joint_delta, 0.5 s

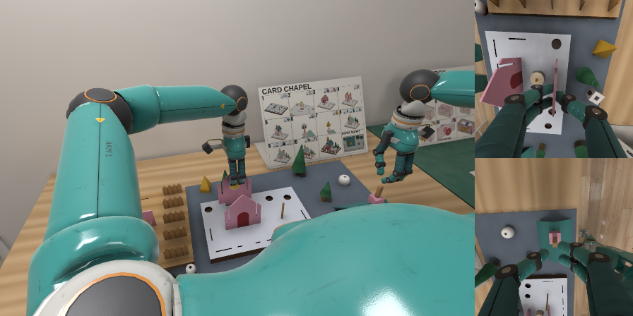R joints 74 94 -61 123 99 -84 -132, 365 -336 988, 1 0 -100, -100 0 -1, 13, tips 0 -16 146, 12 14 147, -12 15 147. L joints 105 36 -91 80 -75 79 63, 496 39 947, -4 2 -100, 100 0 -4, 0, tips 0 9 145, 12 -6 146, -12 -6 146. Torso joints 479. Base. Camera -69 156 1429, 80 -18 -58, -24 -97 -3

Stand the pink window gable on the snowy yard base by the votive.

R500501500501500500500500t500501500i500500500m500500500 L490497495502491489504500t500486493i500511495m500510495
